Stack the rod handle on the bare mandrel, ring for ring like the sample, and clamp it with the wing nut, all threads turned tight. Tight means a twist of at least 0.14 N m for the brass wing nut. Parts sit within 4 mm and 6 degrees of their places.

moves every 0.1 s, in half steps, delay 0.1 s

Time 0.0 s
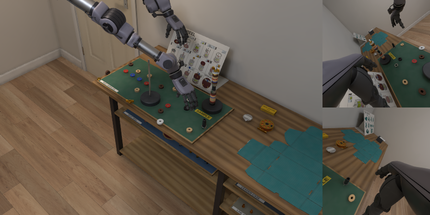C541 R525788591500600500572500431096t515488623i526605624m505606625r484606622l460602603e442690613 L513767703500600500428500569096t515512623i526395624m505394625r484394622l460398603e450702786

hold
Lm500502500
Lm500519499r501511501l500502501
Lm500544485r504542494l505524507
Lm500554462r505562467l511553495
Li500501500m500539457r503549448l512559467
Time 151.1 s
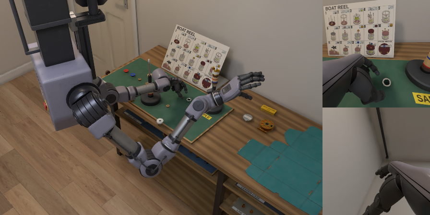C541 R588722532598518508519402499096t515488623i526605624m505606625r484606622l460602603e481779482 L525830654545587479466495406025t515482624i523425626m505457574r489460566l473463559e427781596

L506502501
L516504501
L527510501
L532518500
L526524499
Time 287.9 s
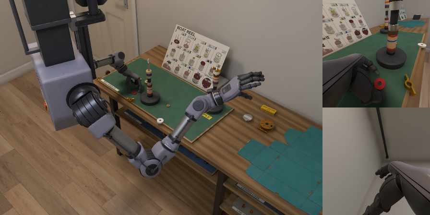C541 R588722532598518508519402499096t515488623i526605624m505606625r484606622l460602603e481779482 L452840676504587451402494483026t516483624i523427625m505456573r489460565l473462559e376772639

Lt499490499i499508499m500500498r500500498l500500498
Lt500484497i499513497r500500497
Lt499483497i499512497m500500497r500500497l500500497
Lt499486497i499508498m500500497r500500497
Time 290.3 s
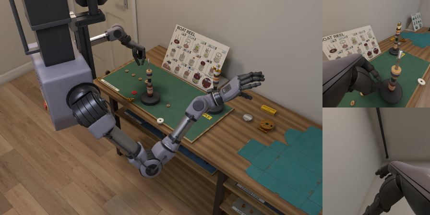C541 R588722532598518508519402499096t515488623i526605624m505606625r484606622l460602603e481779482 L464788674511587452408491463000t515461625i521446626m505457574r489460566l473462559e363753653

L497508502500502500500t500507500i501493500
L493520505500504500500t500511500i501489500
L487538509500506500500t500511500i501489500
L482558513498508501500t500511500i501489500
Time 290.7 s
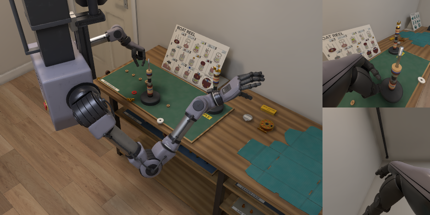C541 R588722532598518508519402499096t515488623i526605624m505606625r484606622l460602603e481779482 L463791675510587452407491465006t515468625i522438626m505457574r489460566l473462559e363754652

L477574516497512500500t500511500i501489500
L474586518499514498500t500510500i501490500
L469592519500514497500
L468592517500512497500
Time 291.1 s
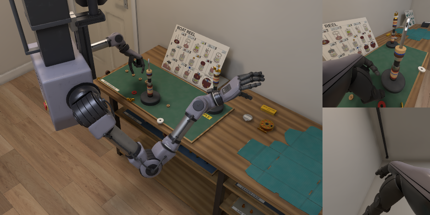C541 R588722532598518508519402499096t515488623i526605624m505606625r484606622l460602603e481779482 L458805678507586450404491472023t515480625i523426626m505457574r489460566l473462559e365759649

L470586516500510497500
L471576515502510499500
L476560512503508498500
L483546507
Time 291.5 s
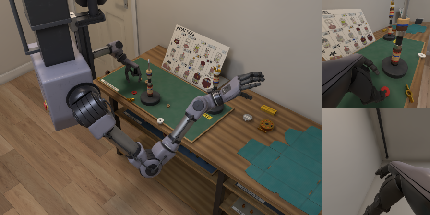C541 R588722532598518508519402499096t515488623i526605624m505606625r484606622l460602603e481779482 L451825682504586450402493481028t515483625i523423626m505457574r489460566l473462559e371765645

L487532506502502499500
L493518505502502499500
L497508502
hold
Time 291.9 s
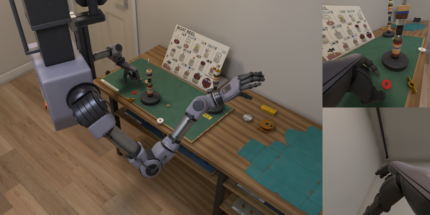C541 R588722532598518508519402499096t515488623i526605624m505606625r484606622l460602603e481779482 L449831683504587451402495482028t515483625i523423626m505457574r489460566l473462559e373767644

hold
hold
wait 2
L501498502
hold
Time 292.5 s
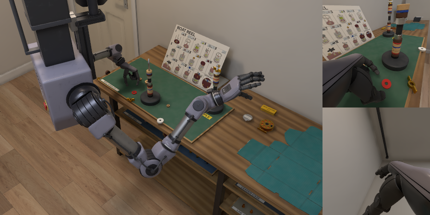C541 R588722532598518508519402499096t515488623i526605624m505606625r484606622l460602603e481779482 L449831683504587451402495482028t515483625i523423626m505457574r489460566l473462559e373767644

hold
hold
L501502494
L504506488
L511512478
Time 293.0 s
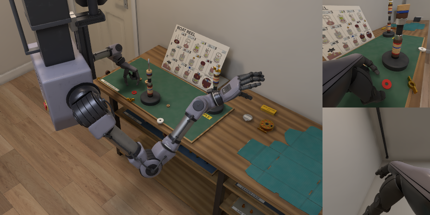C541 R588722532598518508519402499096t515488623i526605624m505606625r484606622l460602603e481779482 L449831683504587451402495482028t515483625i523423626m505457574r489460566l473462559e373767644

L515520473
L513526476
L507530483
L504528492
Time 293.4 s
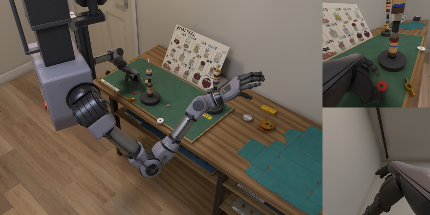C541 R588722532598518508519402500096t515488623i526605624m505606625r484606622l460602603e481779482 L451835678504587451402495482028t515483625i523423626m505457574r489460566l473462559e374770641

L502526496t500498500i500503500
L500516500
L500510500
Lt499498500
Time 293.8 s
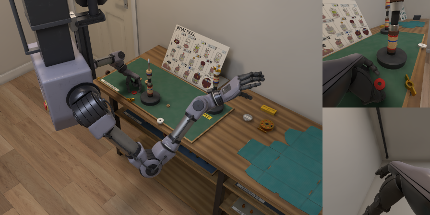C541 R588722532598518508519402499096t515488623i526605624m505606625r484606622l460602603e481779482 L452840677504587451402495482027t516483625i523426626m505457574r489460566l473462559e376772639

Lt499497500i500503500
Lt498494500i499506500
L498508497
Lt498493499i499508499
Lt498492499i499508499
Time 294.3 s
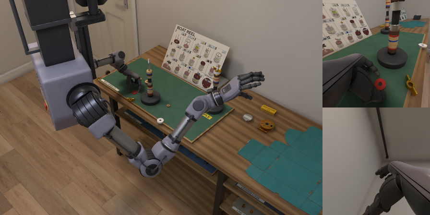C541 R588722532598518508519402499096t515488623i526605624m505606625r484606622l460602603e481779482 L452840677504587451402495482025t517483625i523429626m505457574r489460566l473462559e377772640

Li499507499
Li499505500
Li500504500
Lt498493499i500504500
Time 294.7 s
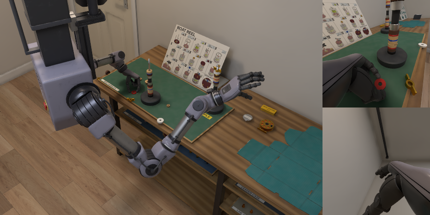C541 R588722532598518508519402499096t515488623i526605624m505606625r484606622l460602603e481779482 L452840677503587451402494482019t517481625i522437625m505457574r489460566l473462559e377772640

Li499505500
Lt498492500i499505500
Li499506500
Lt498492499i499507499
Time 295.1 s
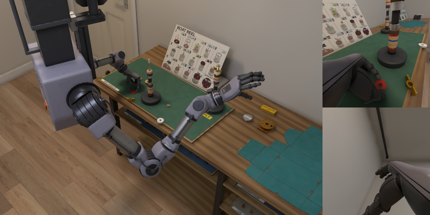C541 R588722532598518508519402499096t515488623i526605624m505606625r484606622l460602603e481779482 L452840677504587451402494482016t517480625i521441626m505457574r489460566l473462559e377772640

Li499505498
Lt499489497i500508496m500500498r500499498l500500499
Lt499490498m500500497r500500497l500500498
Lt499489498i500507498m500500497r500500497l500500497
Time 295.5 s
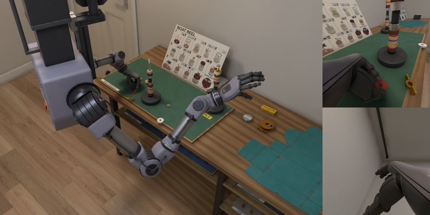C541 R588722532598518508519402499096t515488623i526605624m505606625r484606622l460602603e481779482 L452840677504587451402494482011t517478625i521446625m505457574r489460566l473462559e377772640

Lt499489498m500500497r500500497
Lt499488498i499508498m500500497l500500498
Lt498489498i499509497m500500497r500499497l500499498
L497506495t499488497i499510496m500500497
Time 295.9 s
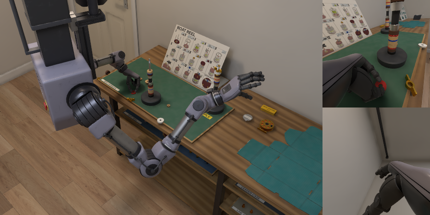C541 R588722532598518508519402499096t515488623i526605624m505606625r484606622l460602603e481779482 L452840677504587451402495482007t517474624i521447625m505456569r489460562l473462556e377772640

L497504495t499487497i499511495m500500497r500499497l500499498
L497500495
L499496496t500486496i499513494m500499497r500499498l500499498
L500492497
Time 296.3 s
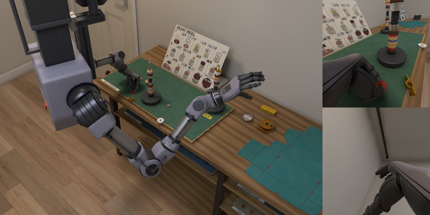C541 R588722532598518508519402499096t515488623i526605624m505606625r484606622l460602603e481779482 L452839677504587451402495482006t516473624i521447625m505456566r488459558l473461554e376772640

L500488500t500491498i499508496m500499498r500499498l500499498
L500484500t501495499i500505498r500499499
L500486500m500500501
L498492501r500500501l500500501
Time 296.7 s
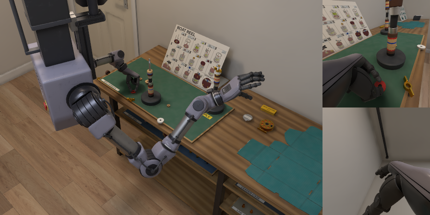C541 R588722532598518508519402499096t515488623i526605624m505606625r484606622l460602603e481779482 L452837677504587451402495482006t514473624i521447625m505455563r488457556l472460551e374771640

hold
hold
hold
L498492501
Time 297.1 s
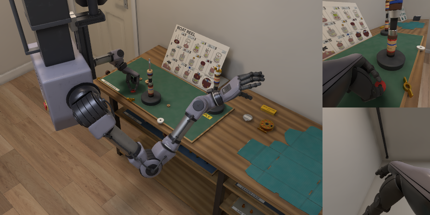C541 R588722532598518508519402499096t515488623i526605624m505606625r484606622l460602603e481779482 L452836677504587451402495482006t515473624i521447625m505455564r488457557l472460552e374771640

L498478501
L501458502
L508438501501498502500
L518418502501496504500
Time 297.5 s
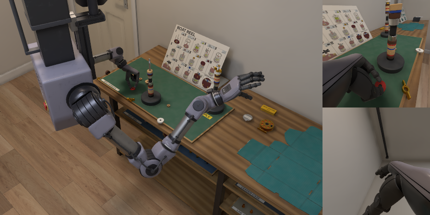C541 R588722532598518508519402499096t515488623i526605624m505606625r484606622l460602603e481779482 L452829677504587451402495482006t515473624i521447625m505455564r488457557l472460552e371769642

L524408500502496506500t501493498i500506497
L530402498503494505500t501492498i500508497
L535400498503492505500t501490498i499509496m500500499r500500499l500500499
L535402495503492505500t501489497i499511495
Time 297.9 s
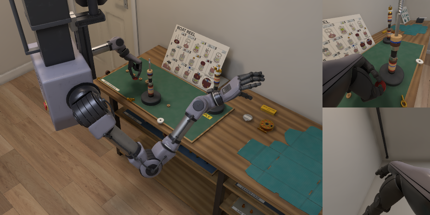C541 R588722532598518508519402499096t515488623i526605624m505606625r484606622l460602603e481779482 L457810677503588453403491478006t515473624i521447625m505455564r488457557l472460552e367763646

L537400494505492504500t501487497i499512495
L536404492507490503500i499513495m500500499
L535404490506488501500
L535404488506488501500
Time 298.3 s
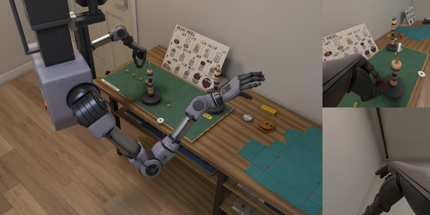C541 R588722532598518508519402499096t515488623i526605624m505606625r484606622l460602603e481779482 L465788676503590458405490470006t514472624i521447625m505455563r488457556l472460551e369759651

L533408484507488500500
L532416480508486497500
L527432479505488497500
L523450477505490497500
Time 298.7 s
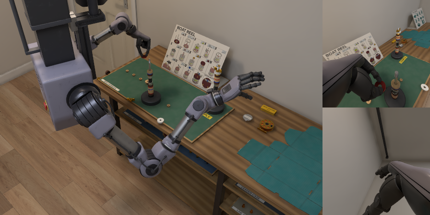C541 R588722532598518508518402499096t515488623i526605624m505606625r484606622l460602603e481779482 L472770672508593463408492461006t513472624i521447625m505455563r488457556l472460551e375757653

L518470477503494498500
L512488479t502489497i499510495
L506500484t502493498i499506497
L502504489t502495499i500504498m500500501
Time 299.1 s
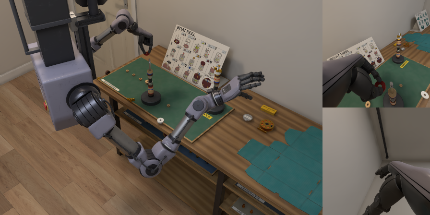C541 R588722532598518508519402499096t515488623i526605624m505606625r484606622l460602603e481779482 L476764668511593465410494457006t513472624i521447625m505455563r488457556l472460551e381760651

Lr500500501
Lm500500502l500500501
hold
hold
L504502495
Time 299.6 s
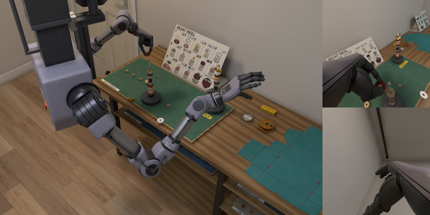C541 R588722532598518508519402499096t515488623i526605624m505606625r484606622l460602603e481779482 L476764667511593465410494457006t514473624i521447625m505455565r488457557l472460552e382761650

L508502487
L512502479501500502500
L514504475
L514504478501500502500
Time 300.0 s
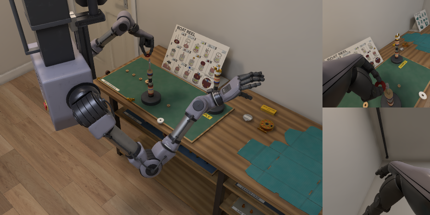C541 R588722532598518508519402499096t515488623i526605624m505606625r484606622l460602603e481779482 L477765664510593465410494457006t514473624i521447625m505455565r488457557l472460552e385763648

L510504483
L506502491500500503500
L502502496
L500502500
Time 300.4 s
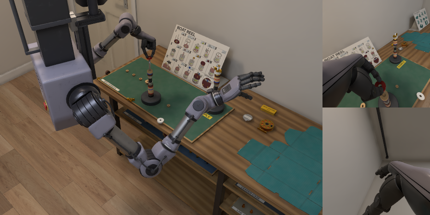C541 R588722532598518508519402499096t515488623i526605624m505606625r484606622l460602603e481779482 L479766661509593465410493457006t514473624i521447625m505455565r488457557l472460552e391767644

hold
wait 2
L500502500
L500504500
L502506499
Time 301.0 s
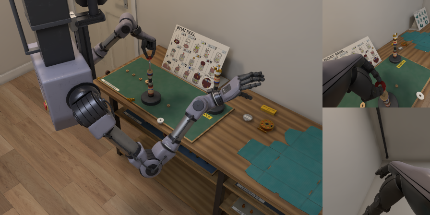C541 R588722532598518508519402499096t515488623i526605624m505606625r484606622l460602603e481779482 L479766661509593465410492457006t514473624i521447625m505455565r488457557l472460552e391768644

L502506499
L500506500
L498506501
L498508501
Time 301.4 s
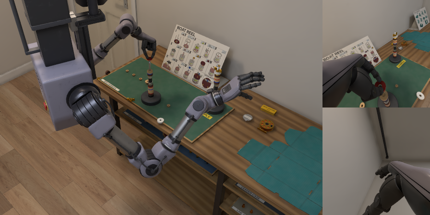C541 R588722532598518508519402499096t515488623i526605624m505606625r484606622l460602603e481779482 L480767661509593465410492457006t514473624i521447625m505455565r488457557l472460552e391768644

L500508500
L500508500
L500510500
L500516500
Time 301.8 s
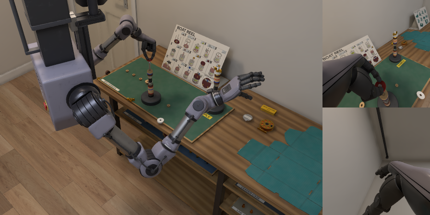C541 R588722532598518508519402499096t515488623i526605624m505606625r484606622l460602603e481779482 L479769661509593465410492457006t515473624i521447625m505455565r488457557l472460552e390769643

L500524500
L500534500
L500542500
L502546499
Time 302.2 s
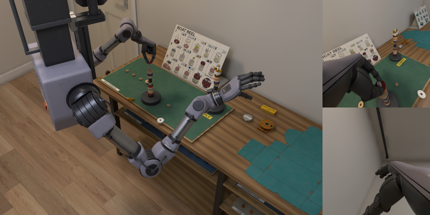C541 R588722532598518508519402499096t515488623i526605624m505606625r484606622l460602603e481779482 L479773661508593465410492457006t515473624i521447625m505455565r488457557l472460552e389771641

L500546500502500499500
L500538500
L500526500
L501516502
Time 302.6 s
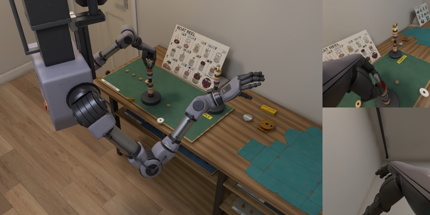C541 R588722532598518508519402500096t515488623i526605624m505606625r484606622l460602603e481779482 L479783661509593466410493457006t515473624i521447625m505455565r488457557l472460552e387774637

L501512502
L500508500
hold
hold
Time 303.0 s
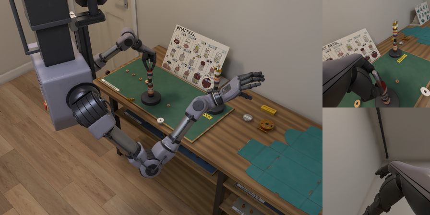C541 R588722532598518508519402499096t515488623i526605624m505606625r484606622l460602603e481779482 L479786661509594466410493457007t515473624i521447625m505455565r488457557l472460552e386775636

Lr500501501
Lt501497499i500499500m500501502r500501503l500501502
Lt500502500i501488501m500501505r500502506l501502505
Lt500506500i502482501m500500506r500502507l501502506
Lt500506500i501484500m500500506r500501505
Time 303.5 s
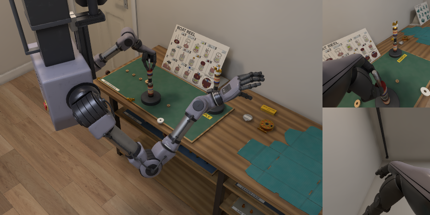C541 R588722532598518508519402499096t515488623i526605624m505606625r484606622l460602603e481779482 L479786661509594466410493457008t515473624i521444625m505456567r488459561l473461555e386775636

Lt500505500i501491500m500500505r500500503l500500503
Lt500502500
hold
L501500502i500499500
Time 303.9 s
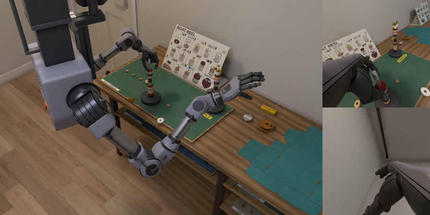C541 R588722532598518508519402499096t515488623i526605624m505606625r484606622l460602603e481779482 L479786661509594466410493457022t515479624i523429625m505456574r489460566l473462559e386775636

L497500509t500504500i500496500
L492498520i500496500
L486492539
L483488556500498500500
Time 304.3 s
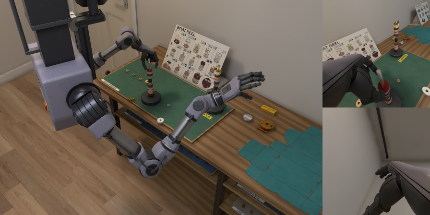C541 R588722532598518508519402499096t515488623i526605624m505606625r484606622l460602603e481779482 L478786664509594466410493457027t515483624i523424626m505456574r489460566l473462560e385774638

L481494567497498500500
L480510573496496498500
L478534574495494496500
L477558572493490497500
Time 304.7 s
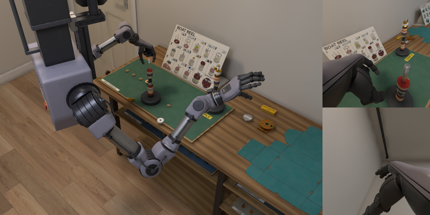C541 R588722532598518508519402499096t515488623i526605624m505606625r484606622l460602603e481779482 L474786678510593464411493456028t515483624i523424626m505456574r489460566l473462560e380766646

L478576566492488496500
L478586559492488496500
L481590553494486495500
L482592547495484493500
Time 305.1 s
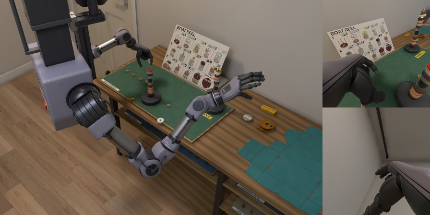C541 R588722532598518508519402499096t515488623i526605624m505606625r484606622l460602603e481779482 L470803692516590459414492449028t515483624i523424626m505456574r489460566l473462560e379765647

L483588541495484493500
L484582536497484495500
L486568529499486496500
L490554521500488497500
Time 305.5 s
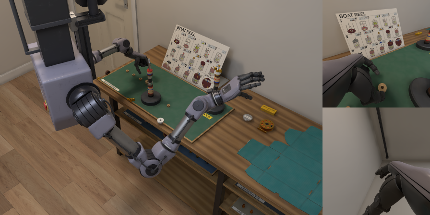C541 R588722532598518508519402499096t515488623i526605624m505606625r484606622l460602603e481779482 L467821701525587458420494440028t515483624i523424626m505456574r489460566l473462560e382767645

L493536515500492500500
L496520508500496500500
L498510504
L498504501
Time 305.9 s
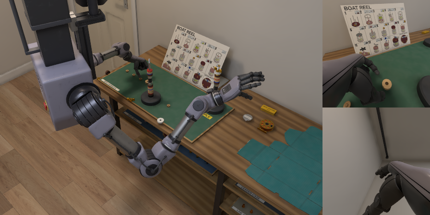C541 R588722532598518508519402499096t515488623i526605624m505606625r484606622l460602603e481779482 L465827703528587459423494436028t515483624i523424626m505456574r489460566l473462560e385768644

hold
hold
L505500497
L511504492500498500500
L521510485
